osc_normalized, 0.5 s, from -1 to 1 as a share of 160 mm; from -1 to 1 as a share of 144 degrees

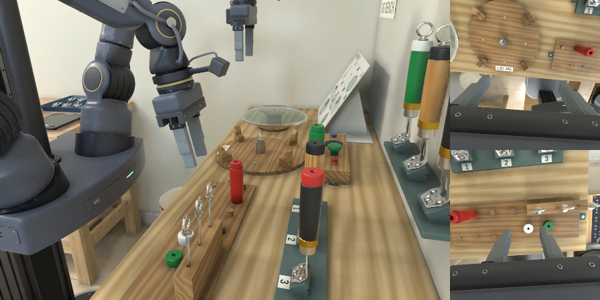R 423 -100 186, 21 0 -98, 0 -100 0, 46. L 428 294 321, 0 0 -100, 0 -100 0, 110. Base. Camera 637 -640 421, -26 89 -37, 96 27 -3

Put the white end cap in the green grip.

[-0.159, -0.035, -0.544, 0.000, 0.000, 0.000, 0.17, 0.000, 0.000, 0.000, 0.000, 0.000, 0.000, -1.00, 0.000, 0.000, 0.000]
